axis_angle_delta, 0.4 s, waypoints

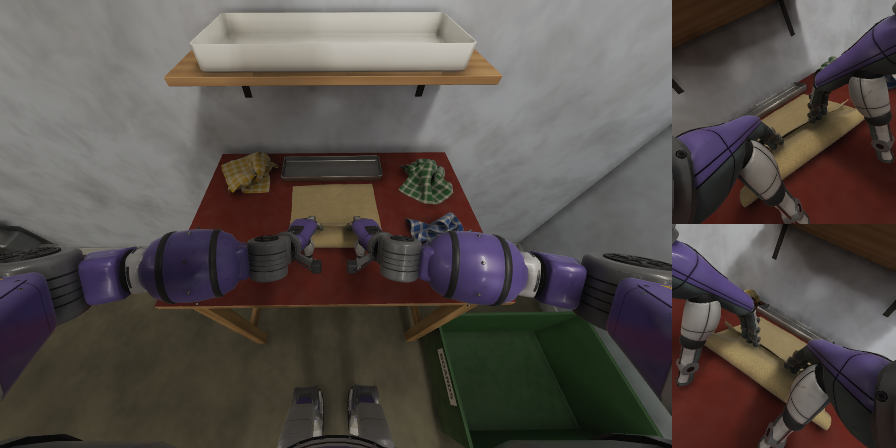R 404 -49 36, 12 18 -98, 98 15 15, 96, tips 15 -11 124, 21 104 125, 4 104 126, -13 104 122. L 405 56 36, 12 -18 -98, -98 15 -15, 96, tips 15 10 124, 21 -104 125, 4 -104 125, -12 -105 122. Base. Head 0 54. Camera 98 0 568, 58 0 -81, 0 -100 0

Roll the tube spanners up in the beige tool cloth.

right position: 1.9 0.0 -0.3; thumb: 0.0 0.1 0.0; index: 0.0 0.0 0.0; middle: 0.0 0.0 0.0; ring: 0.0 -0.1 0.0
left position: 1.8 0.0 -0.4; thumb: 0.0 0.0 0.0; index: 0.0 0.0 0.0; middle: 0.0 0.0 0.0; ring: 0.0 0.0 0.0
base: -0.1 0.0 0.0
head: -0.1 -0.1
